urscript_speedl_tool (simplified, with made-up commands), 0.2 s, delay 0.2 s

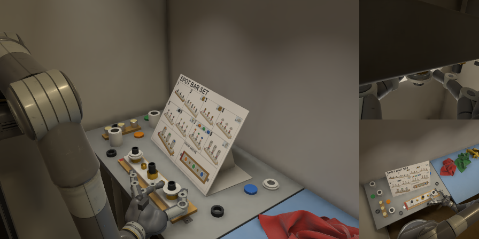R -38 602 738, 46 0 89, -89 0 46, 55, tips 0 -41 176, 30 125 157, 0 38 178, -30 124 157. Camera 664, -1 45 90, 100 2 0

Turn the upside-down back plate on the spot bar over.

speedl(in_tool([0.000, 0.000, 0.000, 0.00, 0.00, 0.00]), a=5)
rq_move(195)
set_thumb([0.000, -0.005, 0.000])
set_index([0.000, -0.008, 0.008])
set_middle([0.000, -0.002, -0.004])
set_ring([0.000, -0.008, 0.008])
